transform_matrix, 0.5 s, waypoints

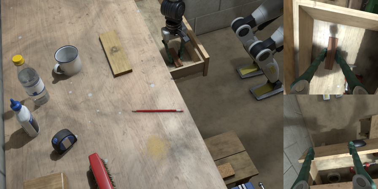R 581 -115 863, 0 0 -100, 0 100 0, 124. L 736 217 746, 0 10 -99, 100 0 0, 28. Camera 1074 1090 1731, -11 -59 -80, -95 30 -9
right matrix: -1.000 0.001 0.001 0.581 0.001 1.000 0.000 -0.115 -0.001 0.000 -1.000 0.863; gripper: 0.124
left matrix: 0.001 1.000 -0.002 0.736 0.995 -0.001 0.100 0.217 0.100 -0.002 -0.995 0.746; gripper: 0.028

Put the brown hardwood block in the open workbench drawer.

right matrix: -1.000 0.001 0.001 0.580 0.001 1.000 0.000 -0.115 -0.001 0.000 -1.000 0.863
left matrix: 0.001 1.000 0.000 0.735 0.995 -0.001 0.101 0.217 0.101 0.000 -0.995 0.741; gripper: 0.052
